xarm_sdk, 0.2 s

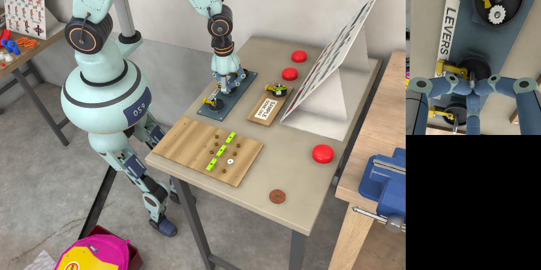R 360 153 27, 0 0 -100, 96 -26 0, 3, tips 0 -10 131, 8 5 131, -8 4 131. Base. Camera 820 -603 744, -44 54 -72, 86 49 -16
arm.set_servo_cartesian([360.2, 152.8, 27.2, -179.8, -0.1, 74.8])
arm.set_gripper_position(20)
arm.move_thumb(0.0, -10.4, 131.4)
arm.move_index(8.3, 4.8, 131.2)
arm.move_middle(-7.8, 4.2, 131.1)
base.move(0.0, 0.0, 0.0)

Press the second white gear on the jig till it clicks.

arm.set_servo_cartesian([360.2, 152.8, 23.7, -179.8, -0.1, 74.8])
arm.set_gripper_position(45)
arm.move_thumb(0.0, -11.5, 132.5)
arm.move_index(9.9, 6.3, 132.8)
arm.move_middle(-10.4, 6.1, 132.9)
